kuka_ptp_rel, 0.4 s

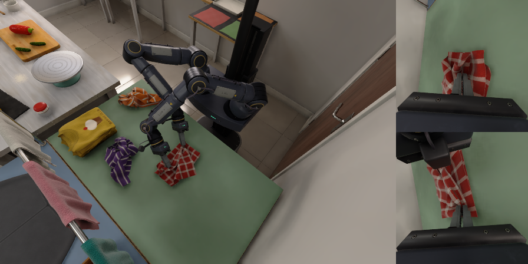R joints 24 65 46 125 39 -30 -35, 422 39 827, 37 60 -70, -14 -71 -69, 4. L joints -44 81 -29 65 -38 70 53, 567 71 827, 21 74 -64, 8 -67 -74, 2. Torso joints 496. Base. Camera 773 366 1747, -43 -29 -86, -65 75 7

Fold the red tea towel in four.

R: PTP_REL {A1 0.97, A2 -0.26, A3 0.06, A4 0.91, A5 -0.78, A6 -0.11, A7 0.21}
R: GRIP(19.0)
L: PTP_REL {A1 0.03, A2 0.83, A3 0.40, A4 -1.70, A5 0.46, A6 1.19, A7 -0.30}
L: GRIP(17.2)
